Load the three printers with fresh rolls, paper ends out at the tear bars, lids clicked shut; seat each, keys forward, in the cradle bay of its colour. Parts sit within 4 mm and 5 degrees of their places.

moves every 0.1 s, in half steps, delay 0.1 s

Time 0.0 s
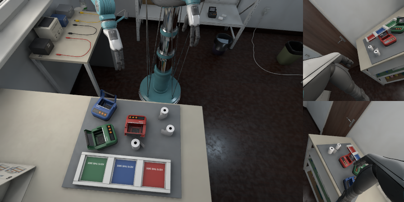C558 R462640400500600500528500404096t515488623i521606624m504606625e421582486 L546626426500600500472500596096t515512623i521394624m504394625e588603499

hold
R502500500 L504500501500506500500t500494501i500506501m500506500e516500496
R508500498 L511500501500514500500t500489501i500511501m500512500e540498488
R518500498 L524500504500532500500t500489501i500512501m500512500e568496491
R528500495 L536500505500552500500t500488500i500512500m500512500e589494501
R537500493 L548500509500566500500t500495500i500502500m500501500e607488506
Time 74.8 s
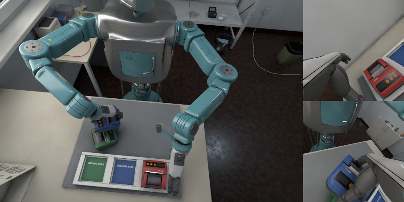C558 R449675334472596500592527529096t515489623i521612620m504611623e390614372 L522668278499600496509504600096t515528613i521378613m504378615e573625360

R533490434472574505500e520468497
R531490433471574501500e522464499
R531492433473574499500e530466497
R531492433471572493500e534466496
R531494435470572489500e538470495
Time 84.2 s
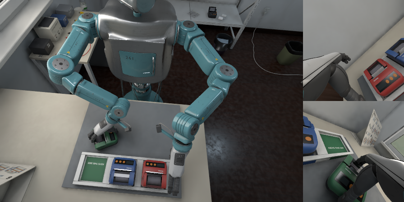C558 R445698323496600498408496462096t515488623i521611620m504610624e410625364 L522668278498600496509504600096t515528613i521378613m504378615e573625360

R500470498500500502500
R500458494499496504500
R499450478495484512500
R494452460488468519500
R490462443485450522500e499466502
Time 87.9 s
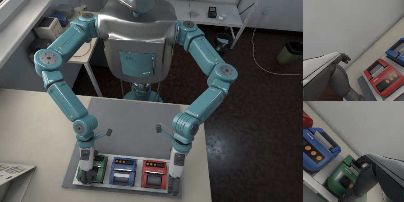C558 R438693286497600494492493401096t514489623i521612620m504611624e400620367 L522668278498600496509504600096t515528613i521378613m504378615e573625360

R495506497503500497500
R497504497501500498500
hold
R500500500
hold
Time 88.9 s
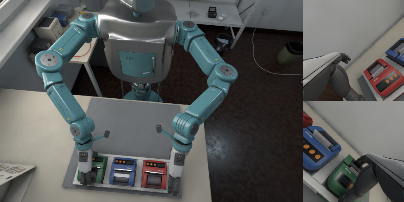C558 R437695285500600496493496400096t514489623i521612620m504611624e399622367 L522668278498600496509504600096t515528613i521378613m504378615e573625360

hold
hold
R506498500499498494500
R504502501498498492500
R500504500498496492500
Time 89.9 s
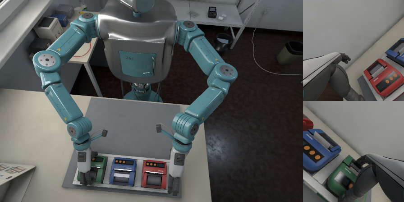C558 R437695285505600495495496400096t515489623i520612620m503610624e397623368 L522668279498600496509504600096t515528613i521378613m504378615e573625360

Rt499506501i500496501m501496501
R504502501t500499500i500501500m500501500
R504500501t500499500i500501499m500501499
R502494501t500499500i500502499m500502499
R500486502t501499500i500502498m500502498
R500480502t501496499i500506496m500505496
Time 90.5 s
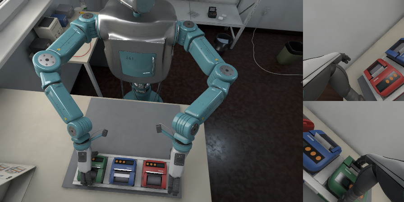C558 R438695285506600495496495400096t515485622i520614619m503613623e397623368 L522668278498600496509504600096t515528613i521378613m504378615e573625360

R499472504t501490495i501512491m501509493
R496460526494498501500t504486491i501513490m501511491e471464515
R496450549486494501500t500489493m501507495e446456530
R493452570471488501500t501494495i500504497m500502499e421468546
R495460578459482502500t498499498i500500501m500499501
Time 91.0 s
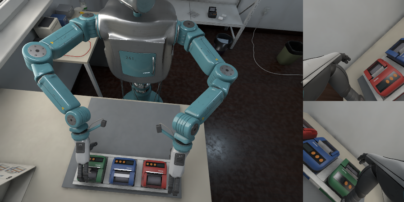C558 R437684292505599488499488401096t517471614i521628608m504624614e390616372 L522668279498600496509504600096t515528613i521378613m504378615e573625360

R498470568455478501500i500497503
R499476554459480500500t498501500i500496504
R499486535469486499500i500495504
R499494521478490501500i500496503
R499500511486494501500i500497502
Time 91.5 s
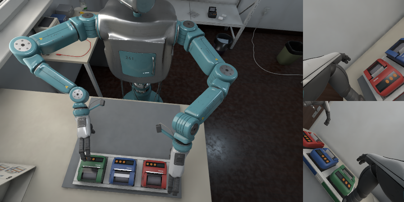C558 R437677305509589455514454412096t515471613i521624612m504623615e371620385 L522668279498600496509504600096t515528613i521378613m504378615e573625360

R499500504492496500500
R500500502
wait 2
Rt505502502i501501500
Rt533523507i502507496m500504500
R500500500t558554500i503510493m500514498
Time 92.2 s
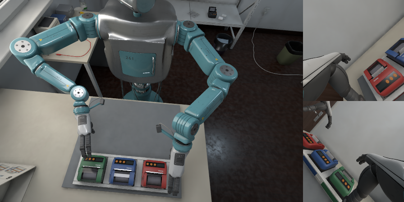C558 R437677306510586451516450415096t516472614i521622614m504623615e369623387 L522668278498600496509504600096t515528613i521378613m504378615e573625360

Rt559582481i504517487m500521494
Rt528595461i504513490m500524488
Rt488584457i503509492
Rt473552474i501504495
Rt481521491i499499501m501500500
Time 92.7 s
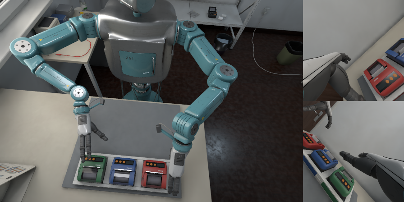C558 R437677306510586451516450415051t581580584i526641600m504651604e369623387 L522668278498600496509504600096t515528613i521378613m504378615e573625360

Rt490497507i493478518m500478516
Rt491480513i490445530m499431521
Rt481466513i493418523m501401489
Rt470457502i498428507m502420459
Rt471463494i500458497m504461452
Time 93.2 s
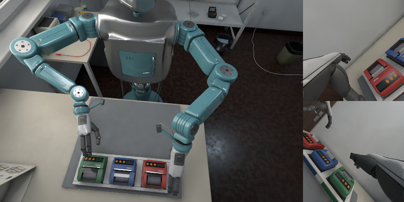C558 R437677306510586451516450415000t552583588i517592628m502583623e369623387 L522668278498600496509504600096t515528613i521378613m504378615e573625360

Rt480475495
Ri500499500
Rt493494497i499504501
R499498496500502500500t494495496
R501494489500506500500t494497495i499505501e512490489
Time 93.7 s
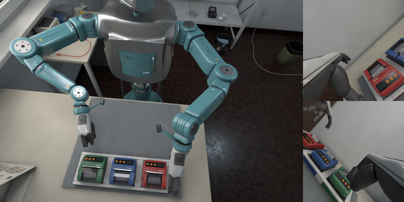C558 R437677306510586451516450415000t529548586i518544623m506544575e369623387 L522668278498600496509504600096t515528613i521378613m504378615e573625360

R503502470500514500500t497497497i499502500e525494475
R503518448500522500500t497498498i499500500e543508458
R502530435500526500500i500499500
R503534437500526500500
R502530452500522500500t500501500i500498500
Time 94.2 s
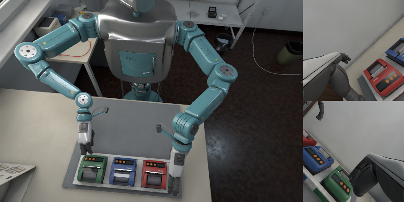C558 R437680296503587450504450414000t521544581i517547624m506544575e377624379 L522669278499600496509504600096t515528613i521378613m504378615e573625360

R501524469500516500500
R500518484500510500500i500500501
R500512494i500502501
R501508496
R498508492
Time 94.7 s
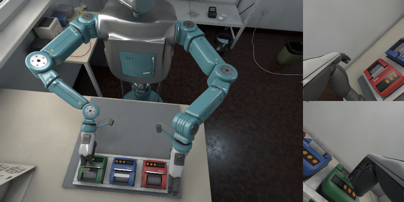C558 R437686288496587450493450414000t521544581i517547624m506544575e385629374 L522668278498600496509504600096t515528613i521378613m504378615e573625360

R499506488
R499502488 L500500500
R500500492
R498498492i499501500e507492496
R499494494i499502501
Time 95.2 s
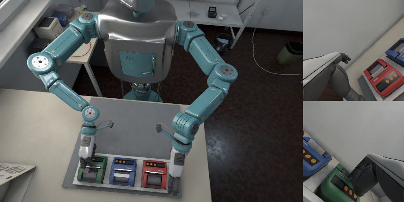C558 R437687286496587450493450414000t521544581i518545624m506544575e387630373 L522668279498600496509504600096t515528613i521378613m504378615e573625360

R499490494500502500500i499504502
R501488496i499505502
R500482494
R500484492i499503501
R498492484
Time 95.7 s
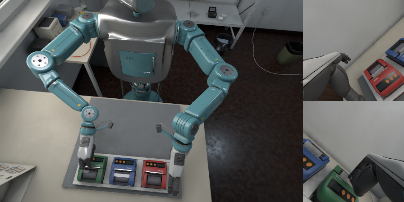C558 R437684285496587450492450414000t521544581i517547624m506544575e387628373 L522668279498600496509504600096t515528613i521378613m504378615e573625360

R499502488i500499500
R499510496
R501510504
R499508504
hold
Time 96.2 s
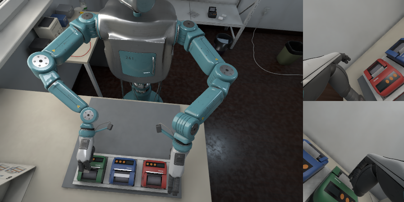C558 R436684283496587450492450414000t521544581i517548625m506544575e388628372 L522668279498600496509504600096t515528613i521378613m504378615e573625360

R500502502
hold
hold
hold
hold
R500502502
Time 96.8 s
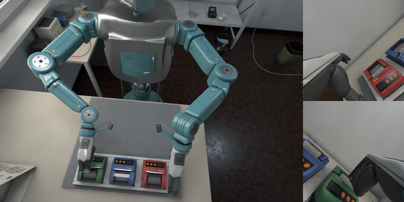C558 R436685283496587450492450414000t521544581i517548625m506544575e388629373 L522668279498600496509504600096t515528613i521378613m504378615e573625360

R499504504
hold
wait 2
Ri500499500
hold
hold
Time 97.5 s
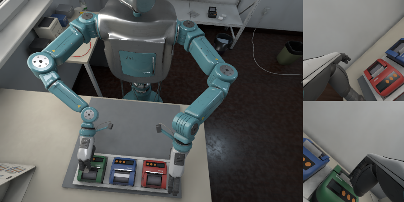C558 R436685284496587450492450414000t521544581i517548625m506544575e388629373 L522668279498600496509504600096t515528613i521378613m504378615e573625360

R501492496
R502486491
R509482494i500501500
R520484497
R549486496e534490481
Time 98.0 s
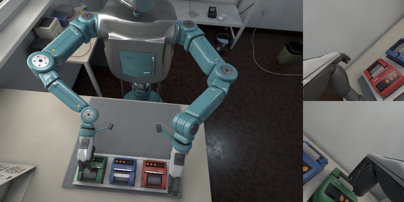C558 R437683283496587451492450414000t521544581i517546624m506544575e388628372 L522668279498600496509504600096t515528613i521378613m504378615e573625360

R579490493e561494470
R600494489499500502500e579502468
R609498491e588510472
R599502492e583510479
R579502493
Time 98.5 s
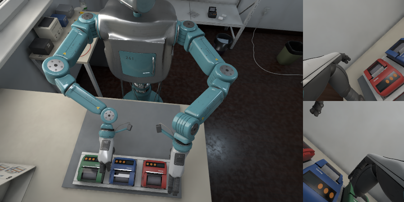C558 R460681281495587450492450414000t521544581i518546624m506544575e404628366 L522668278498600496509504600096t515528613i521378613m504378615e573625360

R555506497500498500500
R534508498
R516508498
R506508500
R501510504
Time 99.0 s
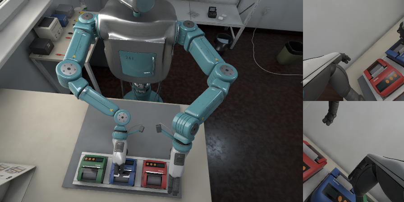C558 R471683280495587450493450414000t521544581i518546624m506544575e417631364 L522668279498600496509504600096t515528613i521378613m504378615e573625360

R500514506
R499510504
R500506502
hold
hold
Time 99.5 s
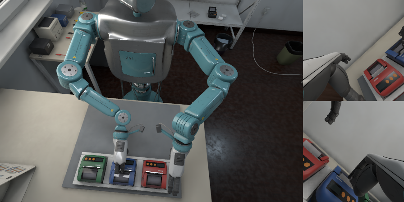C558 R471685281496587450493450414000t521544581i518546624m506544575e417632364 L522668279498600496509504600096t515528613i521378613m504378615e573625360

hold
hold
hold
R499492496
R500484494
R507480494500498500500
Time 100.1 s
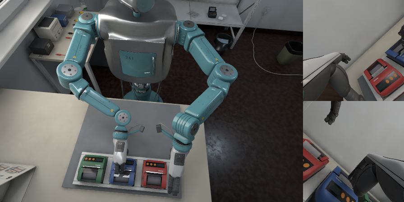C558 R471684280496587450493450414000t521544581i518546624m506544575e417632364 L522668279498600496509504600096t515528613i521378613m504378615e573625360

R520484497498492500500
R547488497496482499500e518492498
R573492494496474499500e533496498
R595496491494468500500e549506498
R607498490493464498500e556522501
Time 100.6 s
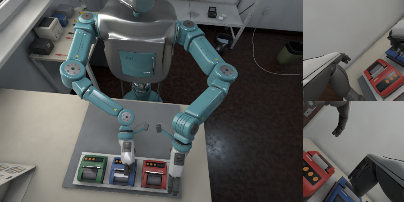C558 R483680279503585448506448415000t521544581i518546624m506544575e421630364 L522668279498600496509504600096t515528613i521378613m504378615e573625360

R597502492493466498500e549538504
R577504493494472500500e539542509
R550506496496480499500e529534507
R532508496496486499500e516524508
R514510499498492499500e507520504
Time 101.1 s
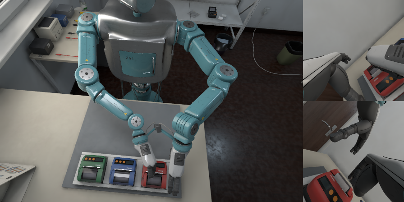C558 R504681277517583446526444422000t521544581i518546624m506544575e433638365 L522668279498600496509504600096t515528613i521378613m504378615e573625360

R506510500e501518504
R500510502500498498500e497518503
R499512504e497518503
R500510506e497516505
Re499512502
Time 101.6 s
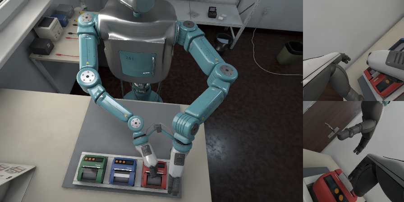C558 R506684278520582446528443423000t521544581i518546624m506544575e433643366 L522668278498600496509504600096t515528613i521378613m504378615e573625360

hold
hold
R500500500
hold
hold
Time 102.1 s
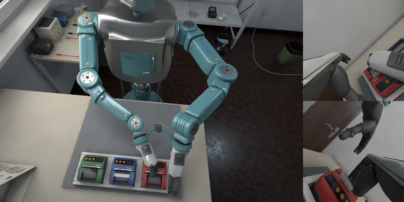C558 R506684278520582446528443423000t521544581i518546624m506544575e433644366 L522668279498600496509504600096t515528613i521378613m504378615e573625360

hold
R499492496
R498484492
R493476498
R483472506
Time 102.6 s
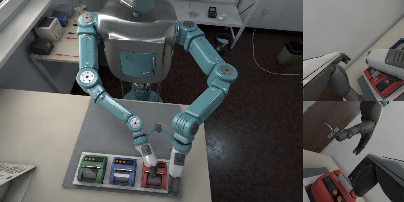C558 R506682277520582446528443423000t521544581i518546624m506544575e433643366 L522668279498600496509504600096t515528613i521378613m504378615e573625360

R450474521
R416480533
R387488545502504501500e371488512
R375494552504506501500i500502501e368486523
R371498555504508501500e371488536
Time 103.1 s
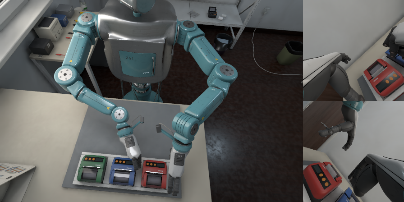C558 R486676285518582446526443422000t521544581i518546624m506544575e412640366 L522668278498600496509504600096t515528613i521378613m504378615e573625360

R369502555504508501500e378490547
R369500555507508502500e386486555
R373502554507510502500e396486563
R384500549507512502500e413484563
R399502542507510502500e428486559
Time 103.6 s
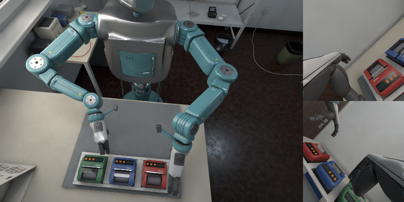C558 R452676299513585448521447418000t521544581i518548625m506544575e380637379 L522668278498600496509504600096t515528613i521378613m504378615e573625360

R425502531504508501500e450488546
R450502521504508501500
R470502512
R483502506
hold
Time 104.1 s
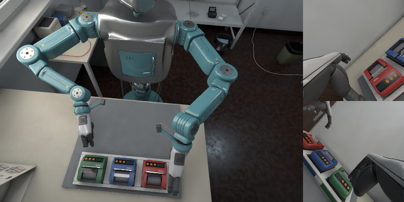C558 R437677306509586450516450415000t521544581i518548625m506544575e368635389 L522668279498600496509504600096t515528613i521378613m504378615e573625360

R498500500
R500500500500502500500
hold
hold
hold
R511496495500498500500
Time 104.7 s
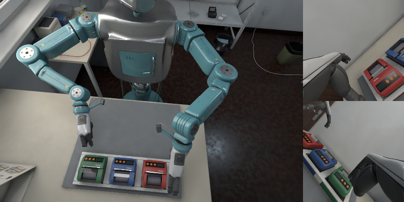C558 R436677306509586450515450415000t521544581i518548625m506544575e367635390 L522668279498600496509504600096t515528613i521378613m504378615e573625360

R528490489
R560494475498496500500
R590500463498494499500e566508440
R614506453498492499500e586512431
R625508448496492499500e600516432
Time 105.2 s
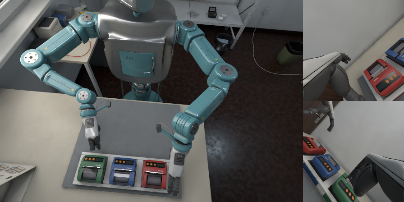C558 R448676301510586450518449416000t521544581i518548625m506544575e376636382 L522668279499600496509504600096t515528613i521378613m504378615e573625360

R629510445496492499500e613518439
R631510445496492499500e619516450
R629512447495492497500e624516461
R625514448495492497500e627516472
R612512454496492499500e622514484
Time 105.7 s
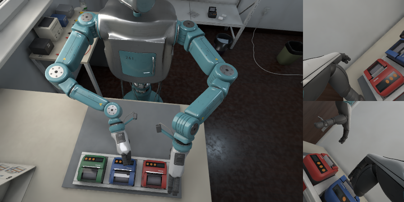C558 R482678287515584448523446419000t521544581i518548625m506544575e406639367 L522668279499600496509504600096t515528613i521378613m504378615e573625360

R596510462496492499500e610512493
R569512470496494499500e585510502
R545512481496496499500
R522510488
R509510496
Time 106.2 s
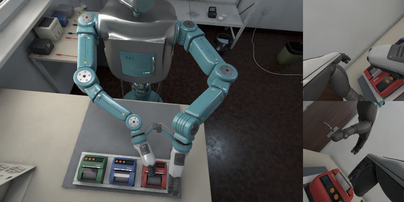C558 R505682277519583447528444422000t521544581i518548625m506544575e432642366 L522668278498600496509504600096t515528613i521378613m504378615e573625360

R502512501
R500514506
R500510506
R499506504
hold
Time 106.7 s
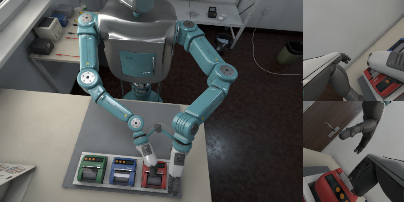C558 R506684278519582446528443423000t521544581i518548625m506544575e433644366 L522668279498600496509504600096t515528613i521378613m504378615e573625360

hold
hold
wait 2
R500502502
R501504504
hold
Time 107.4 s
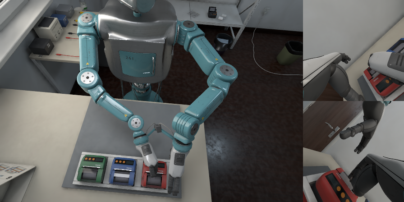C558 R506685278519582446527443423000t521544581i518548625m506544575e433645366 L522668279498600496509504600096t515528613i521378613m504378615e573625360

hold
Ri499500500
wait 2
R499492496
R499484494
R493476498
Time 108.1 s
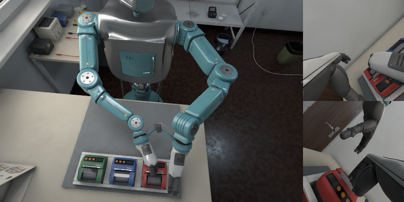C558 R506684278519582446527443422000t521544581i517548625m506544575e433645366 L522668279498600496509504600096t515528613i521378613m504378615e573625360

R483472504
R449474519e428482493
R416480533e390484498
R387486545502502500500e369488510
R377492551504504499500e366490523
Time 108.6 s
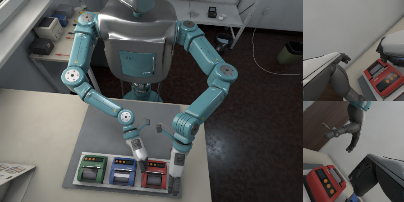C558 R493678283519582446527443423000t521544581i517548625m506544575e419641365 L522668278498600496509504600096t515528613i521378613m504378615e573625360

R371496553504508501500e371490536
R371496553504508501500e380488546
R371498553506508500500e386486557
R373500552507510502500e396484563
R384500547507510502500e411484563
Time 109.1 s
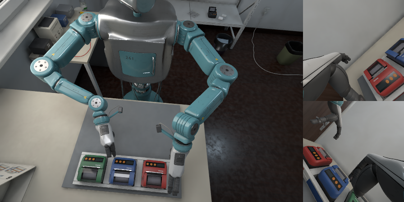C558 R459677297515584448522446419000t521544581i517548625m506544575e386638375 L522668279498600496509504600096t515528613i521378613m504378615e573625360

R399500542507510502500e428484559
R423500531504508501500e451488545
R448500521504508501500
R470502512
R483500506
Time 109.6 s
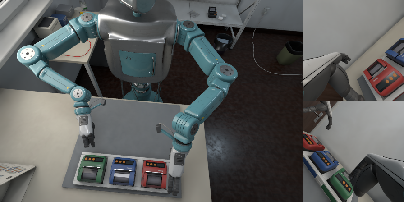C558 R438677305510586451516450415000t521544581i517548625m506544575e368635389 L522668279498600496509504600096t515528613i521378613m504378615e573625360

R492500502500502500500
R498500500
hold
hold
hold
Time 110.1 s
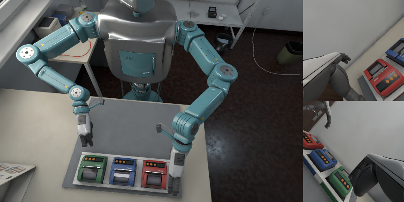C558 R436677306509586451515450415000t521544581i517548625m506544575e367635390 L522668278498600496509504600096t515528613i521378613m504378615e573625360

hold
hold
hold
hold
hold
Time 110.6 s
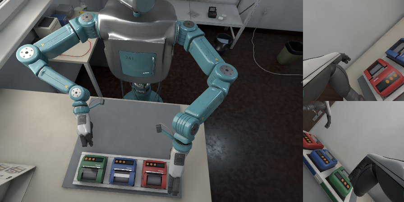C558 R436677306509586451515450415000t521544581i517548625m506544575e367635390 L522668279498600496509504600096t515528613i521378613m504378615e573625360

done
